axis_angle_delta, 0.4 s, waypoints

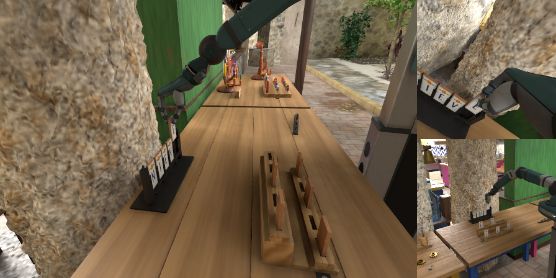R 270 -754 164, 9 -9 -99, 16 -98 10, 2, tips 16 36 124, 22 52 126, 5 54 125. Base. Camera 796 -392 387, -83 -37 -43, -39 92 -4

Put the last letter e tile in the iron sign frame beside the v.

position: 0.0 0.0 -0.8; rotation: -0.04 -0.11 0.99 0.2; gripper: 0.0; thumb: 0.3 1.5 -0.5; index: -0.1 -1.1 -0.4; middle: -0.1 -0.4 -0.2
base: 0.0 0.0 0.0
